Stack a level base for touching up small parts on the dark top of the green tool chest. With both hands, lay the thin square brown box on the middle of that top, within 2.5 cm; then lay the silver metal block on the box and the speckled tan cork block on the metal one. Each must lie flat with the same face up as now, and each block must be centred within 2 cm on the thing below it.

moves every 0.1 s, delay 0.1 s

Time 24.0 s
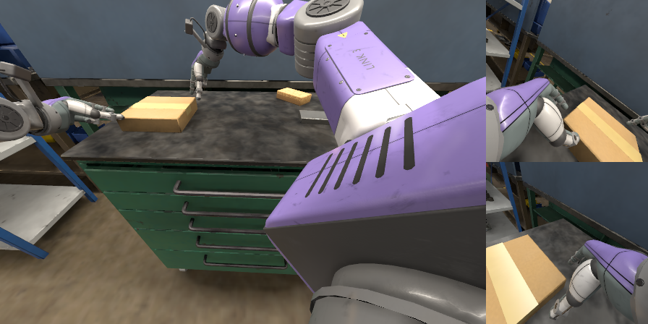C540 R459544401471592475455510589061t515495625i515599626m506544574r490540566e535502337 L411544359555546570578500438033t515486624i515421626m506456575r490460566e418537237

R500501500t500502500i500499500 L500501500
R500502500t500508500i500494500 L501503501
R499504499500500501500t500510499i500491499 L502504502
R499504499t500509499i500491499 L502505502500499499500
R499504499t500510499i500491499 L502506502
R499504499501500500500t500505500 L502506502
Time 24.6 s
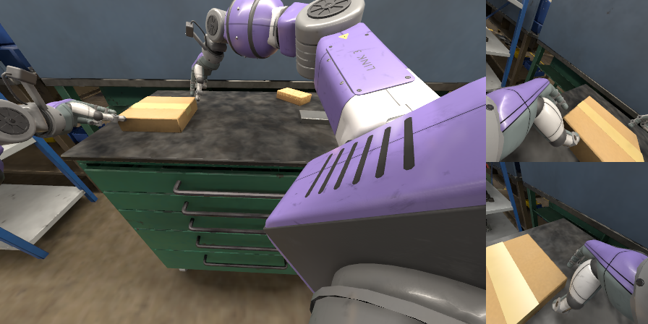C540 R458545401471592475455510589045t515506624i516589625m506544574r490540566e536503337 L412546359555545570579500439033t515486624i515421626m506456575r490460566e418538238

R499505499t500505500i500494500 L501505502
R500504500t500501500i500498500 L501505501
R500504500t500506500i500494500m500500499r500500499 L501506501
R500505500t500502500i500497500m500500501r500500501 L500506500
R500505500t500503500i500496500m500500501r501500500 L500506500
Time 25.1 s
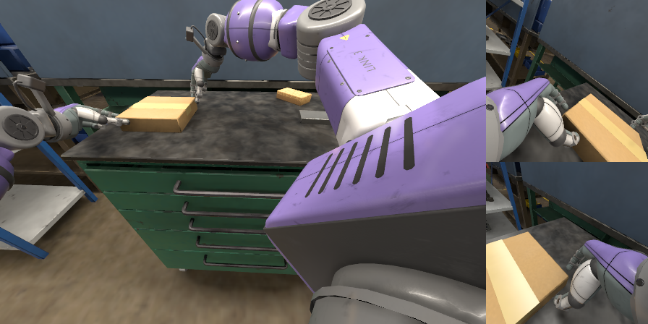C540 R458547400471592476455509589034t515513624i516581625m506544573r490540565e537503338 L412549360555545570579500439033t515486624i515421626m506456575r490460566e419539238

R500505500t500499500i499500500m500500501r500500501 L500506500
R500505500t499500500 L500507501
R500505500500500501500 L500507501
R500505500 L500505500
L501503500
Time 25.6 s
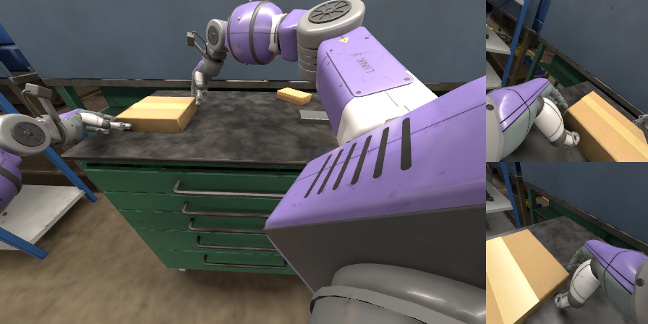C540 R458550400470592476455509589033t515514624i515579625m506544574r490540566e537504338 L412552360555545570579500439033t515486624i515421626m506456575r490460566e419541238

L500501500
hold
hold
R497500497t500503500i500497500 L503500503t500496501i500503500
R494500495t500505500i500495500 L506500505t500494501i500505500
R493500494 L506500505t500494500i500505500
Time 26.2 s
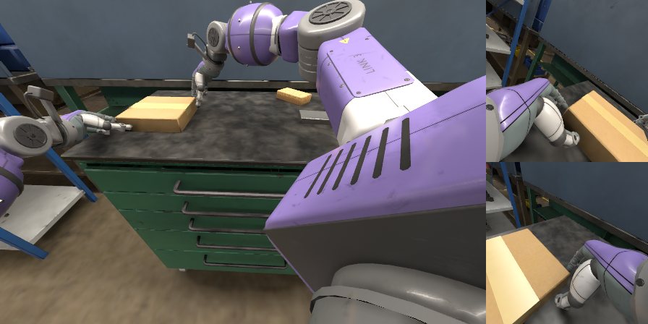C540 R458550400470592475455509589033t515514624i515579625m506544574r490540566e537504338 L413553361555545570579500439032t515486624i515421626m506456575r490460566e420541238

R494500495t500504500i500495500 L503500503t500495500i500501500
R494500495t501504500i501500500 L503500502t501496499i501504499m500500499
R494500496t501504500 Lt502493499i501509499m500500497r500500498
R495500496t501504500 L504500503t502494499r500500497
Rt501504500i501499500 Lm500500497
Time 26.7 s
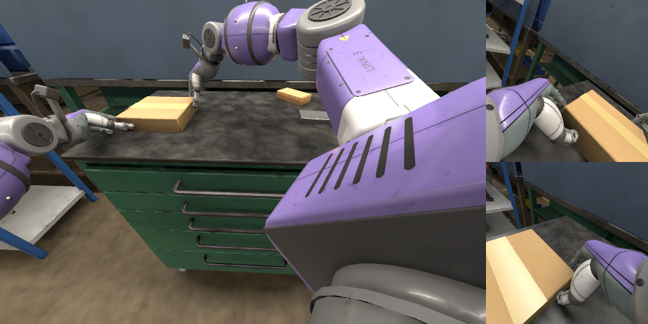C540 R456550398470592476455509589027t514520624i514579625m506543574r490540566e537503338 L414553362555545571579500439028t514482624i515422625m506456574r490460566e420541239

R497500497500499500500i502499500 Lm500500497r500500497
Rt502503500i502499500
Rt502503500i502499500 Lm500500497r500499497
Rt502503500i502499500
hold
R495500496t502503501i502498501 L507500504
R493500494i502498501 L508500505
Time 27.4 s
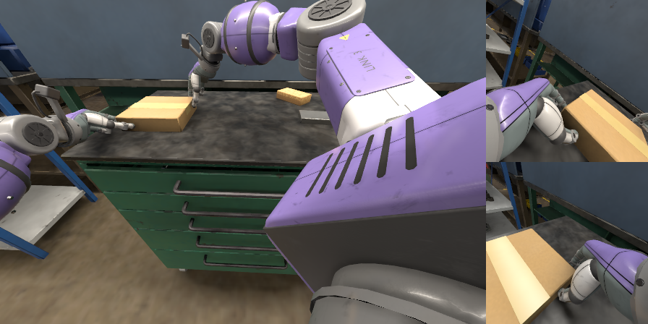C540 R455550398470592476455508589024t513525624i514584625m506543574r490540566e537503338 L414553362554545571579500439027t514482624i514423625m506456568r490459560e421541240

R493500494t502503500i501498500 L508500505
Rt503504500i502499500
Rt504504500i503499501
Ri503498501
Ri503495501
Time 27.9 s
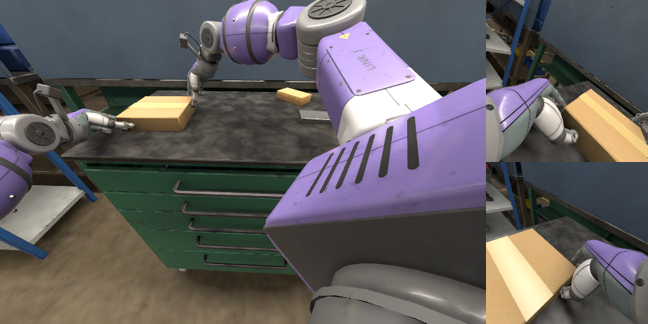C540 R455550398470593477456508589022t511531624i512591625m506543574r490540566e536502337 L414552362554545571580500440027t514482624i514423625m506456568r490459560e421541240

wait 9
R493501494 L510500504
R492501493 L511500505
R492499493 L511497506
R492495493 L510494506
R493490494 L511489505
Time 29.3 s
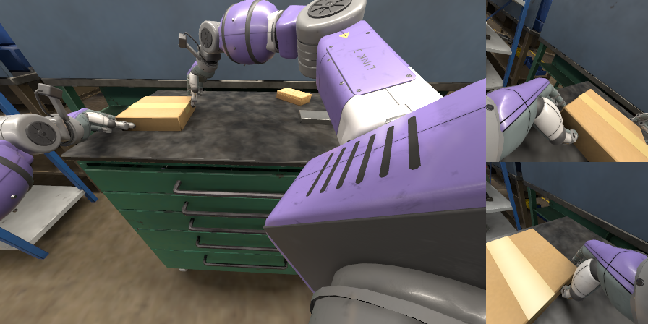C540 R454550397470593477456508589021t510532624i512592624m506543574r490540566e536502337 L414552363553546571580500440027t513482624i513422625m506456568r490459560e421540240

R493486493 L511486504
R493489493 L511488504
R493494494
hold
hold
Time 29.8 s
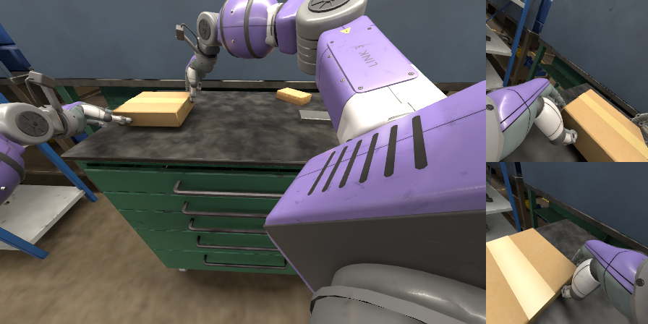C540 R454546397470593477456509590021t509532624i512593624m506543574r490540566e536501337 L414548363553546571580499440027t512481624i513422625m506456568r490459560e421538241

R503494494 L520494505
R513490495 L530490507501503500500
R524487497499499501500 L541487508
R531488497 L548488509501504500500
R535491497500499501500e535506498 L551491510501504499500e507487508
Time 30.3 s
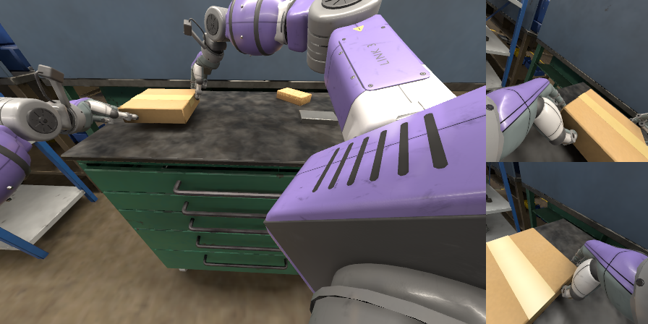C540 R461543398470593477457509590021t509533624i512593624m506544574r490540566e541500336 L420545364554546571580500440027t512481624i513422625m506456568r490459560e421537241

R538495497500500501500 L553495510501504499500e508483510
R538498498 L554497510501504500500e510481511
R538499498499499501500 L554499509501504500500e512484511
R538499498499499501500 L555499509501504499500e515490514
R540498497 L555499509500504499500
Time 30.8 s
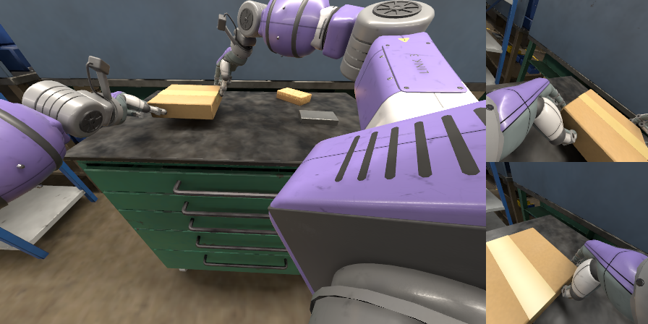C540 R482541399469593478460508591021t509533624i512593624m506544574r490540566e560505335 L441543367555546570578500438027t512481624i513422625m506456568r490459560e423529244

R540499498499499500500 L555499509500505499500
R538499498499500500500 L554499509
R539499498 L555499509501504500500
R540499498499499501500 L556499509501504500500
R539500498499499501500 L555499509501504499500e525494516
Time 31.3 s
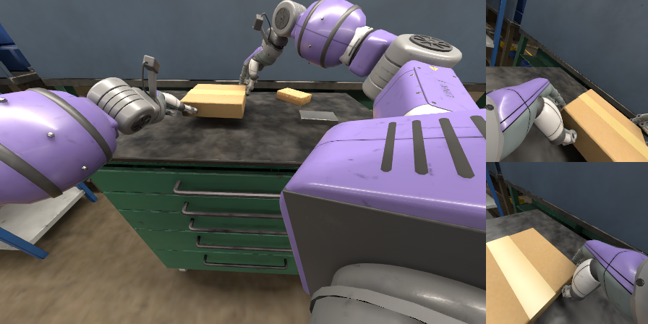C540 R505541401469593479463508592021t509533623i512594624m506544574r490540566e574515332 L462543370557546568576500435027t512481624i513421625m506456568r490459560e431529250

R538501498 L553501508501504499500e526491516
R534505498499499500500 L550505507501504499500e526498516
R527510498 L544510507501504499500
R518514497 L534514505
R508513496 L525513504
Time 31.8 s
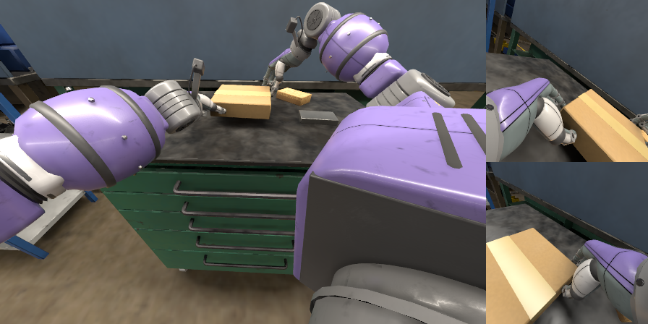C540 R526544403468593480465508593021t508533623i511594624m506544574r490540566e580530329 L483546373559546566575500433027t512481624i513421625m506456568r490459560e442529257

R501508495500498501500 L518508503
hold
hold
hold
R494504496 L512503502
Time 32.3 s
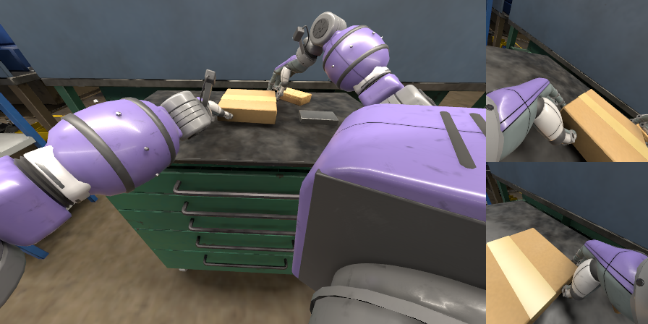C540 R529547403468593480466508594020t509534623i511594624m506544574r490540566e581533329 L486549373560546566574500433027t511481624i513421625m506456568r490459560e443530257

R495508496 L512506502
R495509495 L512508502
R495507495 L512506502
R494505495 L512505501
R494504495 L512503502
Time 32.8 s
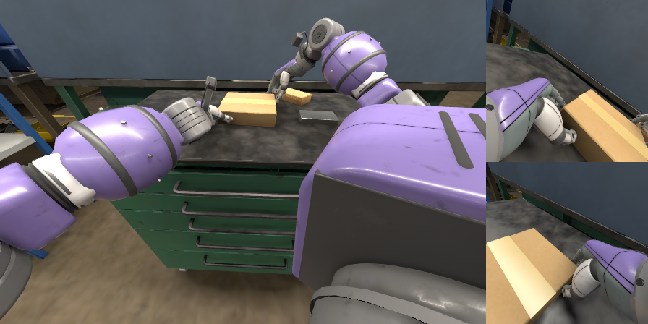C540 R529550403468593480466508594020t509534623i511595624m506544574r490540566e581535329 L486552373560545566574500433027t512481624i513421625m506456568r490459560e443532257

L512502502
R495503496 L512502503500503500500
hold
hold
R497503498 L511502501t502496500i502508500
